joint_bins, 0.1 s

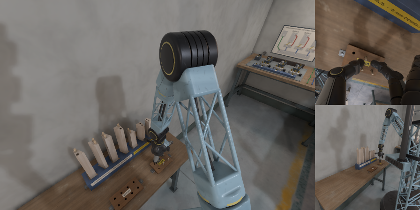R joints -13 35 3 132 -26 12 75, 526 111 55, 5 -5 -100, 83 -56 7, 16, tips 0 -21 176, 30 125 157, 0 19 178, -30 124 157. Torso joints 466. Base. Camera 25 192 908, 76 -10 -64, -13 -99 0

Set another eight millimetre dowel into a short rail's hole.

127 129 127 128 128 126 128 28 128 128 128 128 128 128 128 128 128 128 128 128 128 128 128 128
